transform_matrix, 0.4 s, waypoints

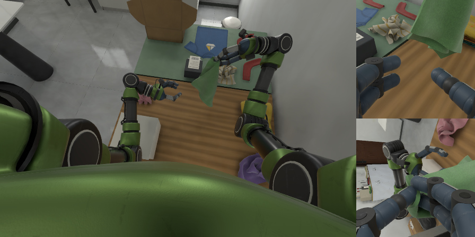R 550 -89 411, -18 87 -47, 31 -40 -86, 0, tips 0 -5 144, 12 3 146, -12 5 147. L 497 77 220, 49 -77 -41, -84 -54 0, 34, tips 0 27 146, 12 -25 147, -12 -25 147. Base. Camera 89 8 871, 35 5 -93, 15 -99 0
right matrix: 0.932 0.314 -0.182 0.550 0.304 -0.399 0.865 -0.089 0.199 -0.861 -0.467 0.411; gripper: 0.000; thumb: 0.000 -0.005 0.144; index: 0.012 0.003 0.146; middle: -0.012 0.005 0.147
left matrix: 0.220 -0.844 0.489 0.497 -0.348 -0.536 -0.769 0.077 0.911 -0.001 -0.412 0.220; gripper: 0.034; thumb: 0.000 0.027 0.146; index: 0.012 -0.025 0.147; middle: -0.012 -0.025 0.147
base: 0.000 0.000 0.000

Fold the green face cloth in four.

right matrix: 0.932 0.314 -0.183 0.550 0.305 -0.399 0.865 -0.089 0.199 -0.862 -0.467 0.411; thumb: 0.000 0.025 0.125; index: 0.012 -0.020 0.132; middle: -0.012 -0.021 0.131
left thumb: 0.000 0.026 0.146
